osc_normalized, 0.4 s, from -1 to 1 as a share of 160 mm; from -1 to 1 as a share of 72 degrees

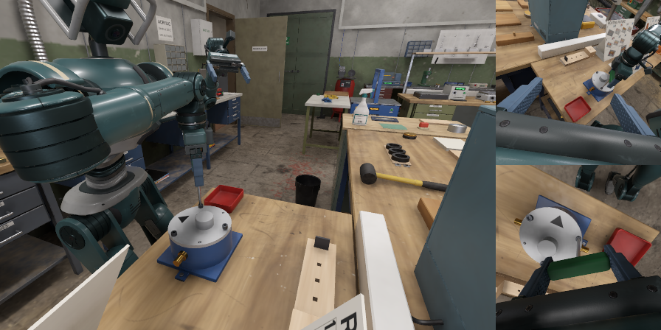R 325 -125 186, 1 -1 -100, -44 90 -1, 79. L 348 193 394, 45 -74 -50, -83 -56 8, 110. Base. Camera 534 -627 443, -14 90 -40, 99 16 0

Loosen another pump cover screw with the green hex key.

[0.001, -0.001, 0.001, 0.002, 0.006, 0.410, -0.27, 0.000, 0.000, 0.000, 0.000, 0.000, 0.000, -1.00, 0.000, 0.000, 0.000]
